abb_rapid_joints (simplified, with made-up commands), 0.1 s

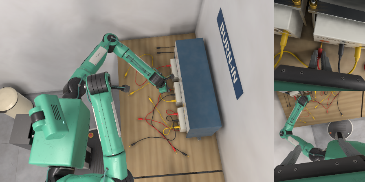R joints 128 -1 -60 83 -53 103 -83, 313 147 650, -3 26 -97, 11 -96 -26, 110. L joints 55 68 -78 103 52 -55 53, 596 430 16, 42 4 -91, 13 -99 2, 11. Torso joints 707. Base. Camera 529 -247 1611, -9 38 -92, 100 5 -8
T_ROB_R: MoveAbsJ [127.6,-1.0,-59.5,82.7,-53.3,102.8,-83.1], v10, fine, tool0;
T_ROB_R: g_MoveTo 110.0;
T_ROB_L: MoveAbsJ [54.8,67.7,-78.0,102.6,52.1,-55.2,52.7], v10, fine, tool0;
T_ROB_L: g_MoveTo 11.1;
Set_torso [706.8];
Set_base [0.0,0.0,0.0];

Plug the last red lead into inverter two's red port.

T_ROB_R: MoveAbsJ [127.6,-1.0,-59.6,82.7,-53.3,102.8,-83.1], v10, fine, tool0;
T_ROB_L: MoveAbsJ [54.7,67.5,-78.0,102.3,52.0,-55.0,52.4], v20, fine, tool0;
T_ROB_L: g_MoveTo 3.6;
Set_base [0.1,0.0,0.0];
